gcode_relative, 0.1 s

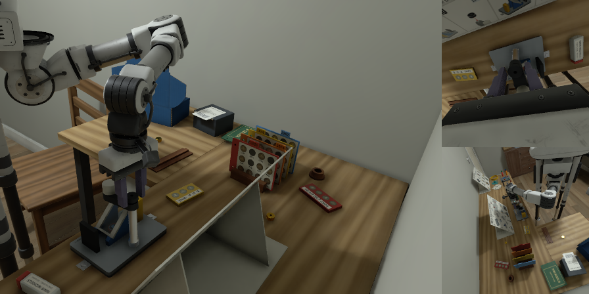R 399 -356 152, 1 0 -100, -89 -45 -1, 37. Base. Camera 271 -954 606, 42 77 -48, 89 -44 9

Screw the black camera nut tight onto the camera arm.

G91 G1 X0.3 Y0.1 Z-0.6 A0.1 B0.0 C2.4 S0.0
